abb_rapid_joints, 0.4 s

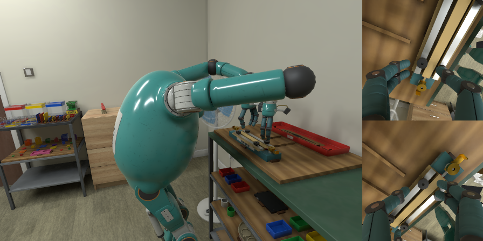R joints 103 65 -79 113 -83 83 27, 445 -160 945, 1 0 -100, -74 -67 -1, 52, tips 0 -35 146, 12 35 146, -12 33 147. L joints 117 39 -89 98 -77 77 -81, 445 0 945, 0 0 -100, -95 -31 0, 51, tips 0 35 145, 12 -32 146, -12 -33 146. Torso joints 448. Base. Camera -149 -908 1280, 24 93 -28, 96 -26 -4
T_ROB_R: MoveAbsJ [103.3,65.2,-79.3,112.8,-82.7,82.9,27.2], vmax, fine, tool0;
T_ROB_R: g_MoveTo 51.6;
T_ROB_R: Set_thumb [0.0,-34.8,145.5];
T_ROB_R: Set_index [11.5,35.3,146.4];
T_ROB_R: Set_middle [-11.5,32.5,146.6];
T_ROB_L: MoveAbsJ [116.8,39.1,-89.1,97.6,-77.0,77.5,-81.0], vmax, fine, tool0;
T_ROB_L: g_MoveTo 50.6;
T_ROB_L: Set_thumb [0.0,34.9,145.0];
T_ROB_L: Set_index [11.5,-32.1,146.4];
T_ROB_L: Set_middle [-11.5,-33.4,146.2];
Set_torso [447.7];
Set_base [0.0,0.0,0.0];

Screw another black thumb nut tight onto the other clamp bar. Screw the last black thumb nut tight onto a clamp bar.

T_ROB_R: MoveAbsJ [105.3,75.5,-74.0,116.5,-76.2,88.6,0.4], vmax, fine, tool0;
T_ROB_R: g_MoveTo 55.4;
T_ROB_R: Set_thumb [0.0,-37.5,145.4];
T_ROB_R: Set_index [11.5,35.4,146.4];
T_ROB_R: Set_middle [-11.5,35.1,146.4];
T_ROB_L: MoveAbsJ [122.7,49.9,-88.8,105.7,-70.6,79.9,-61.2], vmax, fine, tool0;
T_ROB_L: g_MoveTo 55.5;
T_ROB_L: Set_thumb [0.0,37.6,144.9];
T_ROB_L: Set_index [11.5,-35.7,146.4];
T_ROB_L: Set_middle [-11.5,-35.6,146.2];
Set_base [0.1,0.0,0.0];
